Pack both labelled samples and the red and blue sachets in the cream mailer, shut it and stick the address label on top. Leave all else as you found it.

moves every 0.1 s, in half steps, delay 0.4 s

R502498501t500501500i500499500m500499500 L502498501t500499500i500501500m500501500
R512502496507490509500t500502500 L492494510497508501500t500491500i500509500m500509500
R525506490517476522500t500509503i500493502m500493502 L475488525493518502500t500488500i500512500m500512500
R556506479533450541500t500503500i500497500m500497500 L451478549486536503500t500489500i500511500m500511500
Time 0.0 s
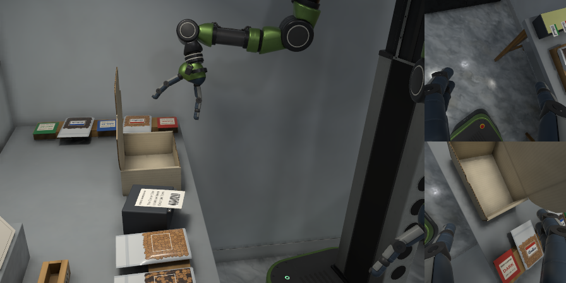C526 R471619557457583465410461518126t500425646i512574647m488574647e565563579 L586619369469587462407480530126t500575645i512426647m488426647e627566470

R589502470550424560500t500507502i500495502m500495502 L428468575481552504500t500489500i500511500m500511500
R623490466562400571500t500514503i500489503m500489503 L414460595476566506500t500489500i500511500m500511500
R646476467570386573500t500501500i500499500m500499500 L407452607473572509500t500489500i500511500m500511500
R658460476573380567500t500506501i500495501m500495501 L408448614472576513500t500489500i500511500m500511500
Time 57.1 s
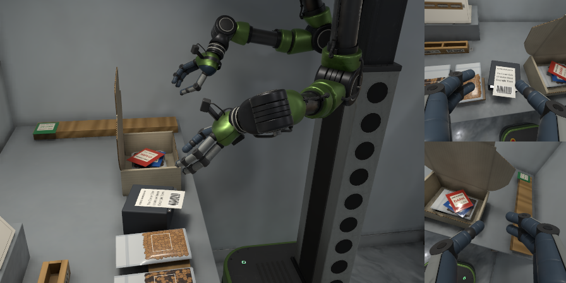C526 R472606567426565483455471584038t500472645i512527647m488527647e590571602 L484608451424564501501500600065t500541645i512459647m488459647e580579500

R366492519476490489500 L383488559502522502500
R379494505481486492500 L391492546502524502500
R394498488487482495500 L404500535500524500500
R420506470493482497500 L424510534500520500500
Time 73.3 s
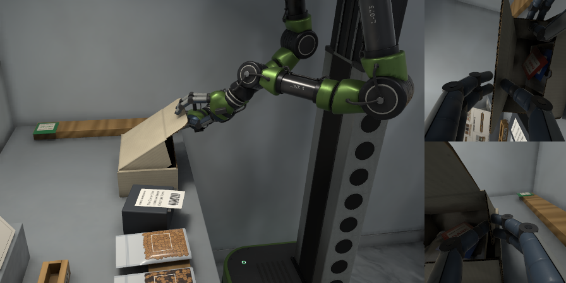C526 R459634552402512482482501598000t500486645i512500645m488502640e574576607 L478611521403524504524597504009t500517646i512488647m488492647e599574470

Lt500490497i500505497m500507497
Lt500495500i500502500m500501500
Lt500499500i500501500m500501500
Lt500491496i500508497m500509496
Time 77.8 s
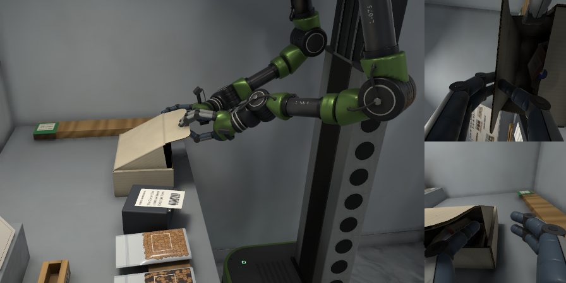C526 R464630557404519478478501598050t500466645i512533647m488533646e583574606 L479619520400499504499600500000t500512644i512497645m488498646e598573466

R349484502513496423500 L488480498501500494500
R349484491513494421500 L486474497502500492500
R355486478511494421500 L484472497502500490500
R380490455512492429500 L484470497502500490500
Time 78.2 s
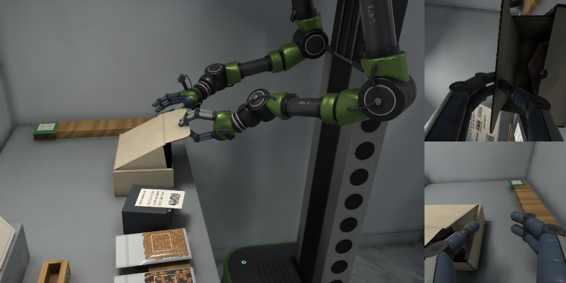C526 R453627565411542485481494598050t500466645i512533647m488533646e580575601 L479619520400499504499600500000t500512644i512497645m488498646e598573466

R408496429512492439500 L484468497502500490500
R444502398512492449500 L484468497502500490500
R471508374510492459500 L484468497502500490500
R491514358511492465500 L482470497502500490500
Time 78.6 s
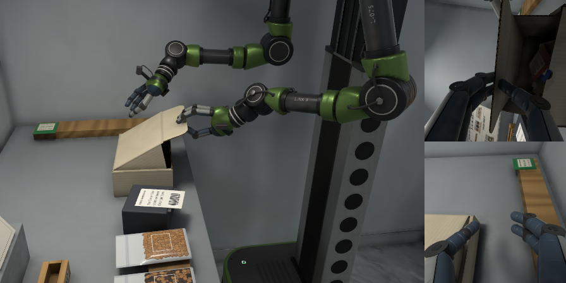C526 R430626563434574485475497597050t500466645i512533647m488533646e548580597 L477616520400503504503600500000t500512644i512497645m488498646e599573467

R498520351510492469500 L482470497502500490500
R503528356510492471500 L480470496502500490500
R507536365507492475500 L478472496502500490500
R515550389506494481500 L476472495502500490500
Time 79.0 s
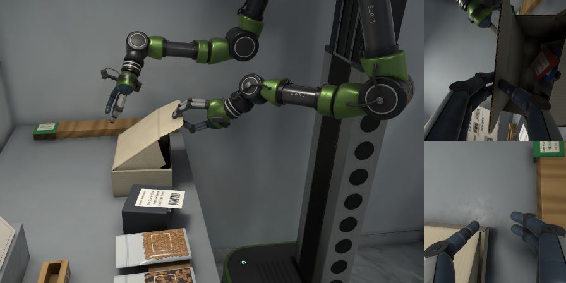C526 R419627551459591488471499596050t500466645i512533647m488533646e521575591 L475611519400509504509600501000t500512644i512497645m488498646e599573469

R522566415503496486500 L478472496502500490500
R531570445 L480474496502500490500
R537566468 L482476499
R538548485 L486488499500500502500
